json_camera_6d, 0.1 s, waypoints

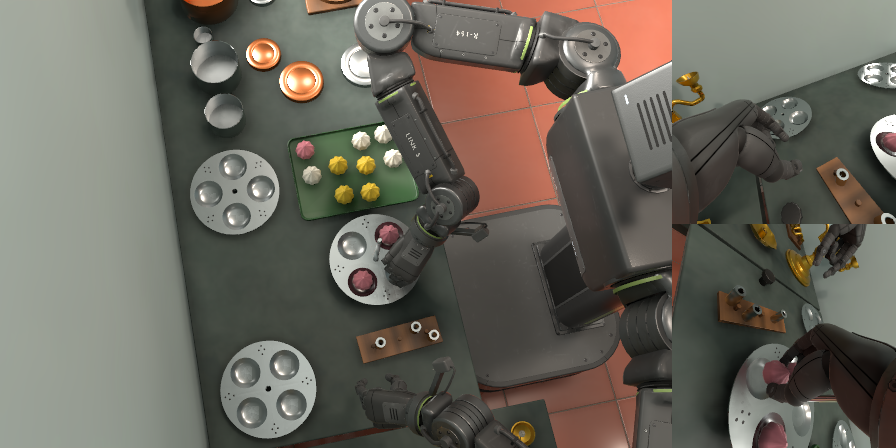R 117 80 1364, -18 17 97, -48 84 -24, 15, tips 13 20 104, 13 58 106, 6 37 58, -8 35 51, -18 34 46. L 67 255 1249, -9 -21 97, 98 -18 5, 17, tips 13 -19 104, 13 -60 105, 5 -37 62, -8 -34 55, -18 -33 50. Base. Camera 1402, 0 -27 -96
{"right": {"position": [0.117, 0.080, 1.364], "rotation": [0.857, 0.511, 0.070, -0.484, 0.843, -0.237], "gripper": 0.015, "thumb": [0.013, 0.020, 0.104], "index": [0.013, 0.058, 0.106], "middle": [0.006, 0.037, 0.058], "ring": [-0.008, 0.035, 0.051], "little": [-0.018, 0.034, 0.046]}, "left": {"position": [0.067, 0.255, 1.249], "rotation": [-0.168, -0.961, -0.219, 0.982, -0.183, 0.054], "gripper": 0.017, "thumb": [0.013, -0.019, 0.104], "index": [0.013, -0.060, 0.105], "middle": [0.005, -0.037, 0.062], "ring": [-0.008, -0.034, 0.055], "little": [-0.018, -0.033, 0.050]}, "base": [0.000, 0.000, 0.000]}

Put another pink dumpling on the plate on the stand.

{"right": {"position": [0.117, 0.083, 1.376], "rotation": [0.857, 0.510, 0.065, -0.483, 0.842, -0.238], "gripper": 0.000, "thumb": [0.013, 0.025, 0.104], "index": [0.013, 0.053, 0.105], "middle": [0.006, 0.036, 0.058], "ring": [-0.008, 0.035, 0.051], "little": [-0.018, 0.034, 0.046]}, "left": {"position": [0.067, 0.255, 1.249], "rotation": [-0.169, -0.964, -0.207, 0.982, -0.183, 0.051], "gripper": 0.017, "thumb": [0.013, -0.019, 0.104], "index": [0.013, -0.060, 0.105], "middle": [0.005, -0.037, 0.063], "ring": [-0.008, -0.034, 0.055], "little": [-0.018, -0.033, 0.051]}, "base": [0.000, 0.001, -0.001]}
